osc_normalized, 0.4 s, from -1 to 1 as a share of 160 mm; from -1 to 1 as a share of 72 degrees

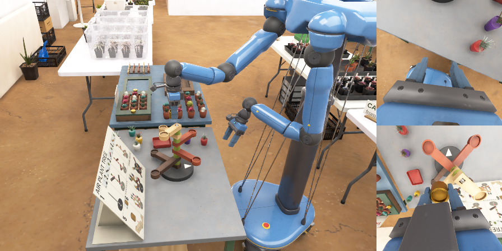R 641 60 291, 0 0 -100, -2 100 0, 42. L 347 34 91, 42 7 -90, 17 -98 0, 57. Base. Camera 790 1257 989, -15 -83 -53, -99 17 2

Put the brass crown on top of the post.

[-0.027, 0.212, 0.132, 0.002, 0.002, 0.178, 0.37, 0.000, 0.000, 0.000, 0.000, 0.000, 0.000, -0.21, 0.000, 0.000, 0.000]
